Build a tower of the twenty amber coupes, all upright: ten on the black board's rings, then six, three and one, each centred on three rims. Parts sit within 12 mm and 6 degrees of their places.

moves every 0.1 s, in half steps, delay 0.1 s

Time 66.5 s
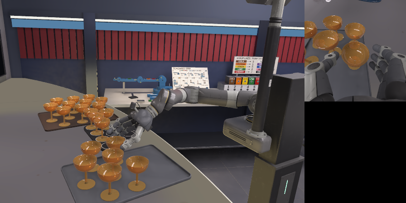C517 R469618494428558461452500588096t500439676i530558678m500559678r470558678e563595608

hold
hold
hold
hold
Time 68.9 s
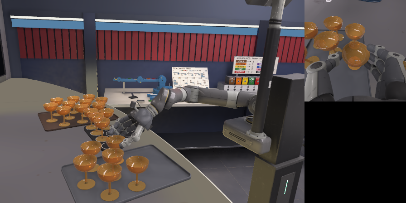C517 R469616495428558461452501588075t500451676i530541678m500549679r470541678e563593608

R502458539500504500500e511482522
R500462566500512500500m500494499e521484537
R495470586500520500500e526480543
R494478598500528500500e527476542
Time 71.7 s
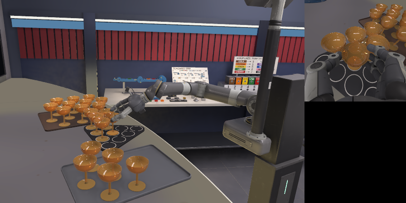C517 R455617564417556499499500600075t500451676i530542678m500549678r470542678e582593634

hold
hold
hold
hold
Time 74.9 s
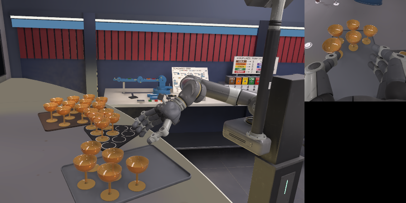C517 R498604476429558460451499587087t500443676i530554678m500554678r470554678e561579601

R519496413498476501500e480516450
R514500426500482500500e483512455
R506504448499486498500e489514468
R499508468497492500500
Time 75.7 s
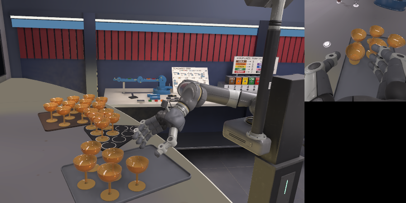C517 R501605458436557449437499578087t500443676i530554678m500554678r470554678e557582590

hold
hold
R484522489t500496499i500504500m500505500r500505500
R467544477
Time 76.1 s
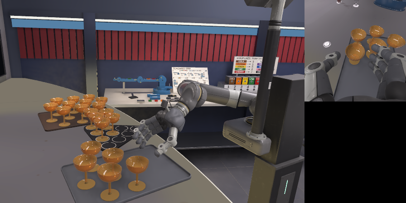C517 R500606457436557449437500578089t500443676i530555678m500555678r470555678e557583589

R463554471499502498500
R469550473t500498500
R479536483498500501500e494528482
R488520491e496522488
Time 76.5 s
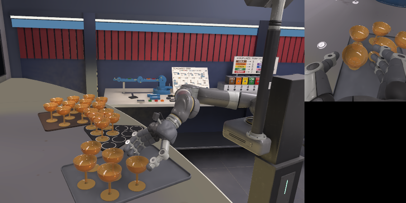C517 R493617451436558449438500578096t500439676i530558678m500559678r470558678e555589583

R495510496e498514494
Re500506500
hold
hold
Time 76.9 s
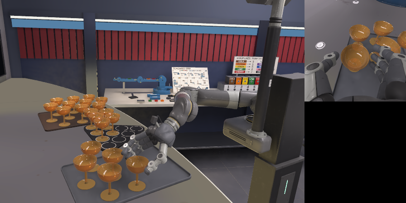C517 R492618451436557449438500578096t500439676i530558678m500559678r470558678e555591583

hold
hold
Rt500505500i500495500m500495500r500495500
Rt500506500
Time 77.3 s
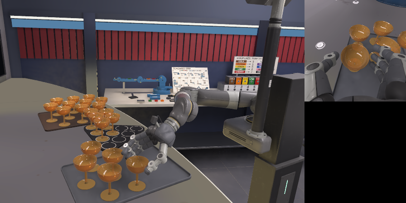C517 R492618451436557449438500578095t500440676i530557678m500558678r470558678e555590583

Rt500505500i500498500m500498500r500497500
Rt500501500i500497500m500497500r500497500
Rt500507500i500495500m500495500r500494500
Rt500504500
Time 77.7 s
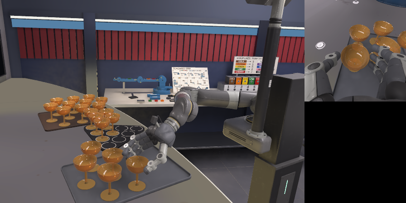C517 R492618451436557449438500578086t500444676i530553678m500553678r470553678e555590583

Rt500505500i500495500m500495500r500495500
Rt500501500i500499500m500499500r500499500
Rt500506500i500497500m500497500r500497500
Rt500511499i500495500m500495500r500495500
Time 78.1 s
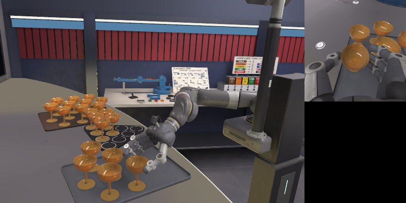C517 R492618451436557449438500578079t500448676i530549678m500550678r470549678e555590583

Rt500513499i500494500m500493500r500494500
Rt500510499
Ri500496500m500490500r500495500
Rt500505500i500498500m500491500r500498500
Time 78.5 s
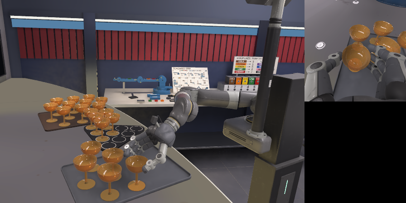C517 R492618451436557449438500578076t500453676i530543678m500552678r470543678e555590583

Rt500503500m500492500
Rt500502500i500501500r500502500
R500498500t500502500i500502500m500493500
R501494502t500502500m500494500
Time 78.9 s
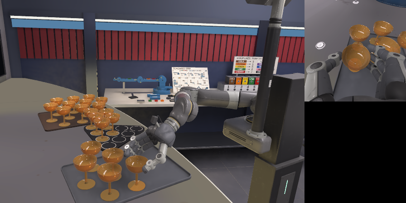C517 R492618451436557449438500578076t500451676i530543678m500551678r470543678e555590583

R501486504502500499500t500502500
R501472514t500501500r500502501
R501462527e505484524
R498464554i500501500r500501500e512486549
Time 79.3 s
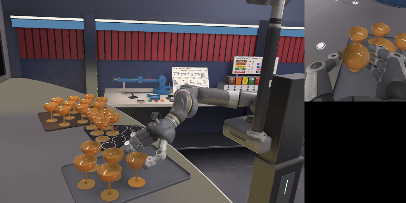C517 R492613454436558449438500578077t500450676i530544678m500550678r470545678e555587585

R495470576e518490567
R493476593500502500500e524498577
R491484600e529502581
R490490603500502500500e535502582
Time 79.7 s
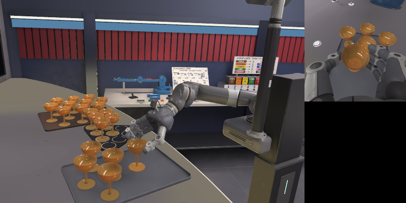C517 R491608473435558450438500579077t500450676i530545678m500550678r470544678e561586602

R492492604500504500500e539504581
R490492603500504500500e542508578
R490494603500504500500e545504572
R489494604502506499500e545506566
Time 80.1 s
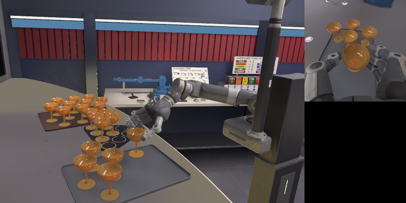C517 R489606496434557452441500581077t500450676i530545678m500550678r470544678e570587620

R489494604502508499500e546508560
R489496601500508500500e549510561
R488496603500508500500e551508554
R488498603500510500500e550506550
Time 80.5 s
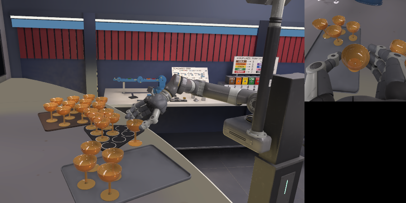C517 R486605520431557456446500584077t500450676i530545678m500550678r470544678e581590633

R488500603500510497500e548514546
R486494601502512499500e547510542
R486500601500512500500e548506539
R485502602500512500500e545508533
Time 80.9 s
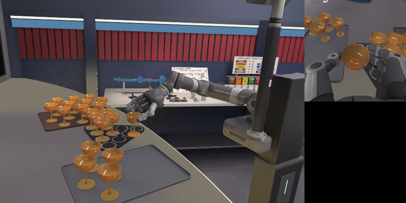C517 R483605542428557462453500588077t500450676i530545678m500550678r470545678e593593643

R483500603500514500500
R481502600500514500500
R478504600502514499500e532512519
R475510599502514499500e525524513
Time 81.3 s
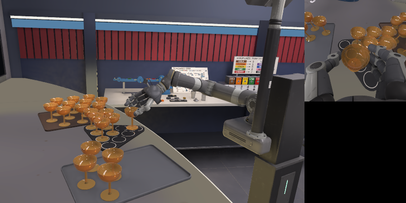C517 R479605565424558469462500593077t500450676i530545678m500550678r470545678e602595649

R472514595500514500500e525518513
R469516581500512500500e516518508
R469516564501510502500
R472518539501508502500
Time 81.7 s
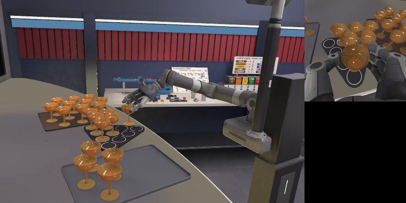C517 R472609584422558476470500596077t500450676i530545678m500550678r470545678e605599651

R479516519
R489510506500502500500
hold
hold
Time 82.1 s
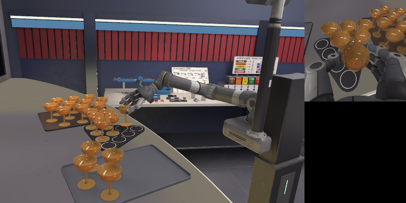C517 R469611586421558477472500596077t500450676i530545678m500550678r470545678e605600650

R500498500
hold
hold
hold
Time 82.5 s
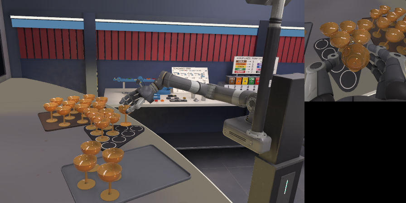C517 R469611586421558478472500596077t500450676i530545678m500550678r470545678e604600650

R485510494
R472518489e476516485
R474522489
R485520497
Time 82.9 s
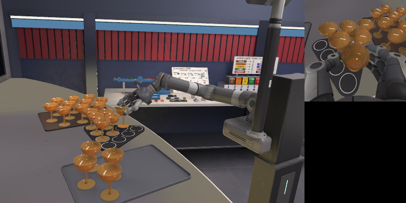C517 R464615584422558477472500596077t500450676i530545678m500550678r470545678e601602648

R494514499
R499510498
hold
R500502500
